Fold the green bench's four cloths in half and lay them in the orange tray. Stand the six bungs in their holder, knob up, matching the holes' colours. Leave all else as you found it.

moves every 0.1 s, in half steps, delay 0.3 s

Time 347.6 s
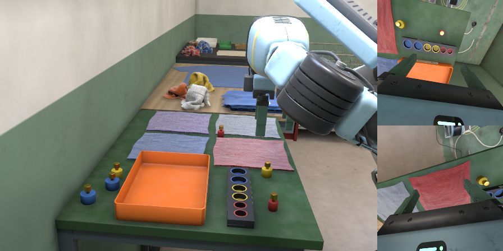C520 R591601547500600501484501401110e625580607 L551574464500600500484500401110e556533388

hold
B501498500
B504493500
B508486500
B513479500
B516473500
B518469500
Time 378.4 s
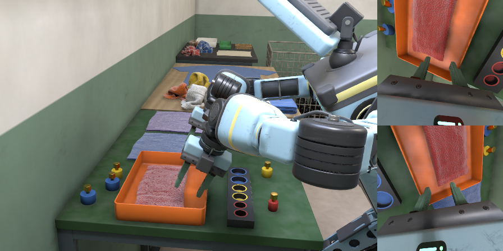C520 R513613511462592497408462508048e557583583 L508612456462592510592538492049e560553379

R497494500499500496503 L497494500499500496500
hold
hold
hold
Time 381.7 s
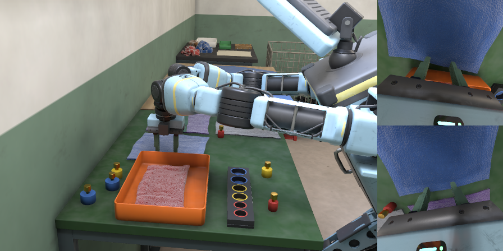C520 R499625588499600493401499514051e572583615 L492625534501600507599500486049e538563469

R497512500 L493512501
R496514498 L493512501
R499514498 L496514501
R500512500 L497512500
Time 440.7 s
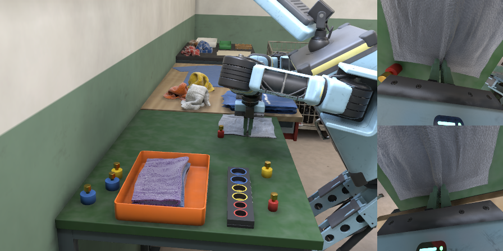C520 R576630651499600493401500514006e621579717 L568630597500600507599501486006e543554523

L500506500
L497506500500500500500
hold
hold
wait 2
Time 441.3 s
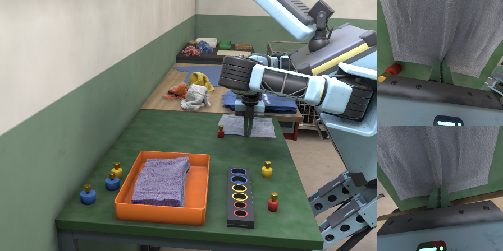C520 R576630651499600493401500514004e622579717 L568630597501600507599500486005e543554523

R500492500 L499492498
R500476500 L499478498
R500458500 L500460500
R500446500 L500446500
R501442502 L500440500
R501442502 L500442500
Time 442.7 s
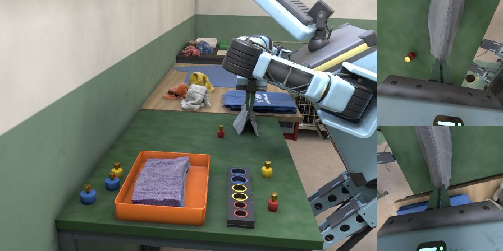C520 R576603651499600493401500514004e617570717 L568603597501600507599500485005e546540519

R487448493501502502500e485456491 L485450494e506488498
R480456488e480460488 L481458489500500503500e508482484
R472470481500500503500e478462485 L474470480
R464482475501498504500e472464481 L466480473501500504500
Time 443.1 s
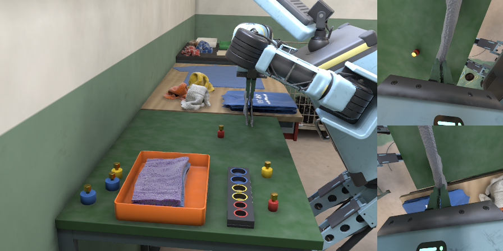C520 R575591651499600493401500514004e615563716 L567591597501600507599500485005e549535518

R458490470501498507500e468472479 L459490468499498506500
R454496465e460482476 L457498465501498507500
R453500463499500506500 L456500464501498507500
R452500462501500507500 L454500462499500506500
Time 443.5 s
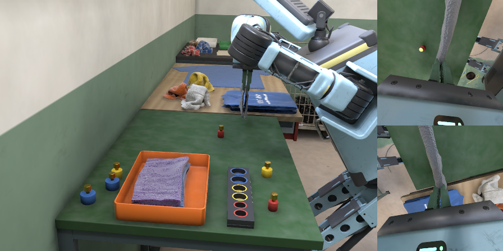C520 R569584647497600493401498514004e609554712 L561583593499600507599502485005e550532513

R454500462501498507500 L454500462499500506500
R456500464501498507500 L456500464502498506500
R453500463 L456500464501498507500
R453500463499500506500 L457500463501500507500
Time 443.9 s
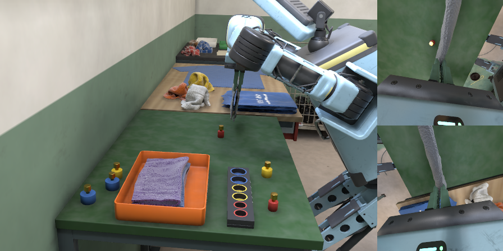C520 R559583640493600494401494514004e600551707 L552583586494600507599507486005e549534505

R453500463501500507500 L454500462499500506500
R454500462501500507500 L454500462499498506500
R454500462501498507500 L456500464501498507500
R453500463501498507500 L456500464e508506465
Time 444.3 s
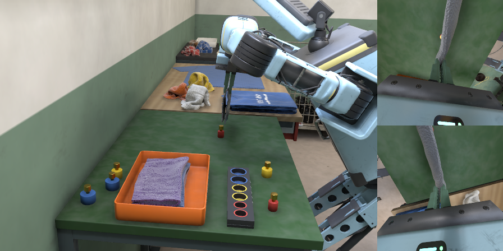C520 R549583632489599494401490513004e591550700 L542583578489599508598511487005e550536496

R453498463501498507500 L456498464502500506500e509504467
R454498462501500507500 L454498462501498507500
R453500463501500507500 L456500464501498507500
R453500463501498507500e475488459 L456500464501500507500
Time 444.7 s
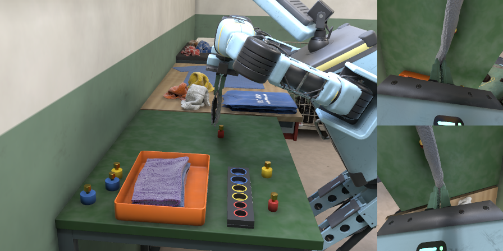C520 R539583624485599494402485512004e584549692 L532583570486599508598515488005e551538489

R453498463501498507500 L456498464501500507500
R454498462501500507500 L454498462501498507500
R454500462501500507500 L457500463
R453500463 L456500464499498506500
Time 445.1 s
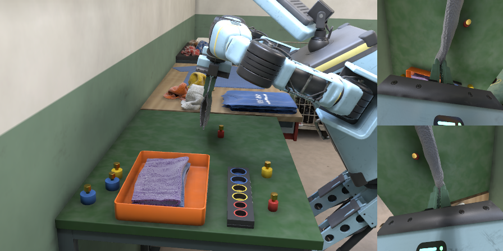C520 R529583616481598495402481511004e577548683 L523583562481598508597520488005e553540483

R453500463501498507500 L456500464501498507500
R456500464501498507500 L456500464501498507500
R453498463501500507500 L454498462502500506500
R453498463501500507500 L454498462501500507500e508504484
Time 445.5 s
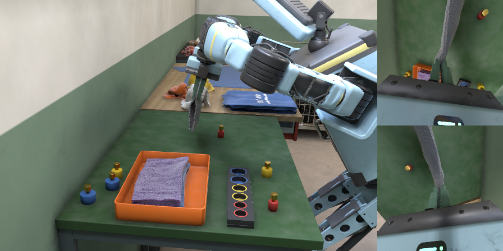C520 R519583608477597495403477511004e572547674 L513583554477597508597523489005e554542478

R453500463501498507500 L454498462501498507500e507500487
R454500462501498507500 L456498464501498507500
R453498463501500507500 L456498464501500507500
R456498464501500507500 L456500464501500507500
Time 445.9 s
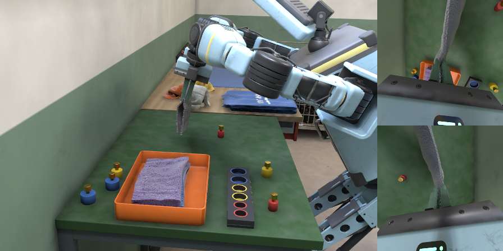C520 R509583600473596496404473510004e568547663 L503583546473596509596528490005e555544474

R458498467501498507500 L461500467
R465500472 L466500473501498504500
R473500478499500506500 L474498480501498504500
R480500485 L482498484501500504500
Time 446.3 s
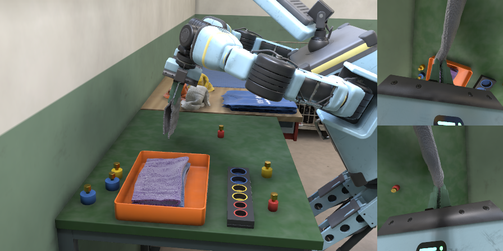C520 R499583592469595496405469509004e565547652 L494582538469595509594532491004e556545472

L491498492
hold
R500500500
hold
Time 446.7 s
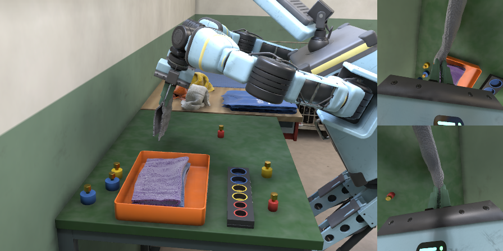C520 R493583587466594496406466508004e564547644 L488582533467594509594534491004e556546471

hold
hold
L500500500
hold
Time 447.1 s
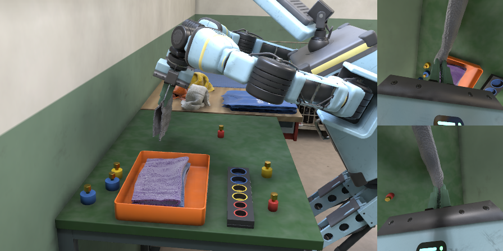C520 R492583587466594496406466509004e564547643 L487582533466594510593535491004e556547471

hold
B500503500
B500508500
B499513500
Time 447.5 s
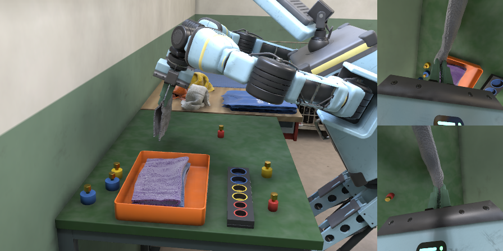C520 R492583587466594496406466509004e564547643 L487582533466594510593535491004e556547471

B499517500
R500498497 B499521500
B499524500
B499527500
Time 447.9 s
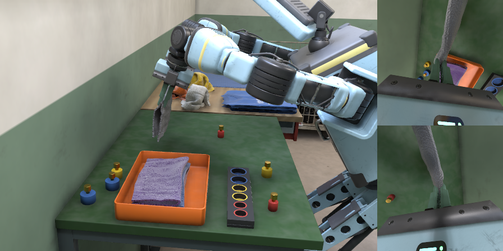C520 R492583584466594496406466509004e563547640 L487582530466594509593535491004e556547468

B499530500
B499533500
B499535500
B499536500
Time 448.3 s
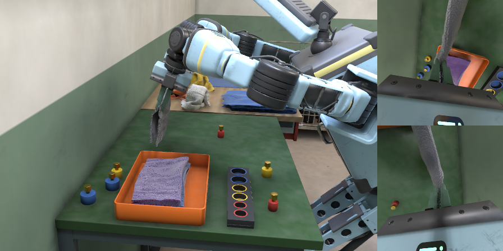C520 R491583574466594496406466509004e562547630 L486582520466594509593535491004e555547458

B499537500
B498538500
B498539500
B499539500
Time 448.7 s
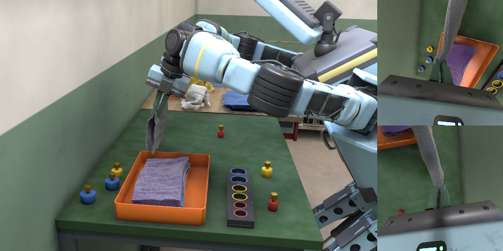C520 R489583559466594496406466509004e561547616 L484582505466594510593535491004e553547443

B499538500
B499536500
B498534500
B498533500
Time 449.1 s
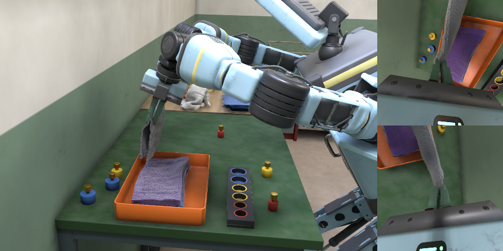C520 R487583543466594496406466509004e559547599 L482582489466594510593535491004e551547427

B499531500
B499527500
B499524500
B499521500
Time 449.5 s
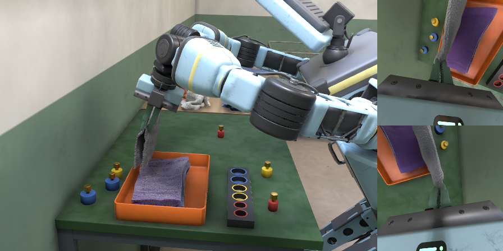C520 R486583528466594496406466509004e557547584 L480582474466594510593535491004e550547412

B500517500
B500512500
B500508500
B500504500
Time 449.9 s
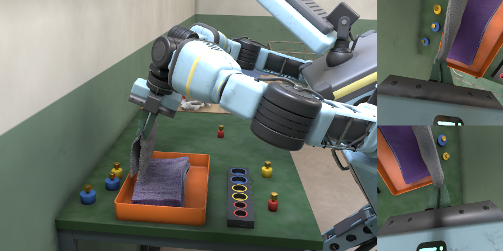C520 R484583517466594496406466509004e556547573 L479582463466594510593535491004e548547401

hold
hold
hold
hold
